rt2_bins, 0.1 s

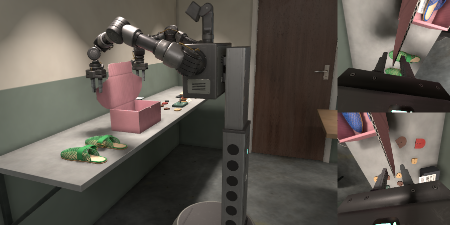R 655 -315 276, 0 -2 -100, 100 1 0, 35. L 651 201 277, 0 2 -100, -100 -1 0, 35. Base. Camera -359 1444 522, 40 -88 -24, -91 -40 -3

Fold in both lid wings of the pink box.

0 128 128 128 128 128 126 255 128 129 128 128 128 128 255 128 128 128
